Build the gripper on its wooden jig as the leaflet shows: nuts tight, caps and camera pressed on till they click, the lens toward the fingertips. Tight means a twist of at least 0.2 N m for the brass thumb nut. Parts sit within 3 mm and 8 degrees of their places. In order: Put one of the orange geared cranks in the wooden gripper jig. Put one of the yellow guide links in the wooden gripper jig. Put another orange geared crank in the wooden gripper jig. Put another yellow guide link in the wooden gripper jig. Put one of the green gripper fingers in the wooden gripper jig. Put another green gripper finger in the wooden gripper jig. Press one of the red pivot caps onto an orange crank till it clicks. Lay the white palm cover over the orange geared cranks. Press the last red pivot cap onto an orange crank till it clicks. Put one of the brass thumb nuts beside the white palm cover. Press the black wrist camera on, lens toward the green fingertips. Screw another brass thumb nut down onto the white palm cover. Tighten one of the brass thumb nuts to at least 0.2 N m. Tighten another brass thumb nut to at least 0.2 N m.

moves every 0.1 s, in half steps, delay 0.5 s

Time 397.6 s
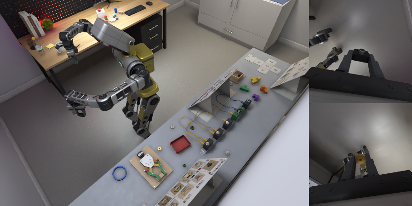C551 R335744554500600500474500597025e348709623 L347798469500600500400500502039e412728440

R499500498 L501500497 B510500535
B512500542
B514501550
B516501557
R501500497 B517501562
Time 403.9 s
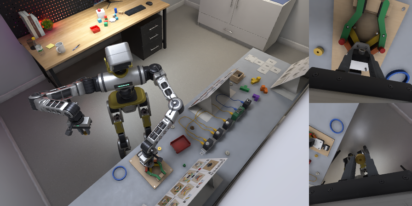C551 R388744398500600500400500504025e326709430 L473816383500600499427499431039e517739436

L500500500500500500508
L500500500
hold
L500498500
L500490500
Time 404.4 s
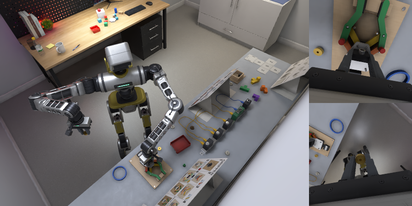C551 R388744398500600500400500505025e326709430 L473817383500600499427499431044e517739436

L500476500
L500452500
L503432503
L510430515500504500500e525456510
L519442533500508500491e537456520
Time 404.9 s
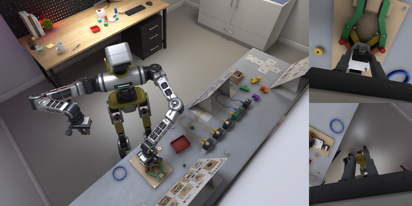C551 R388744398500600500400500504025e326709430 L473816383500600499427499432047e518739436

L535464558502510499500
L547484579503514501500
L553496589503516501500
L553508589502516499500
L542526572502514499500
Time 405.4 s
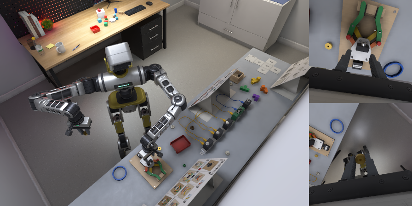C551 R388744398500600500400500504025e326709430 L476799388500600498425499434038e524729439

L527546548502510499500
L514564525
L506570511502502499500e496524495
L501556502e493518492
L500534500
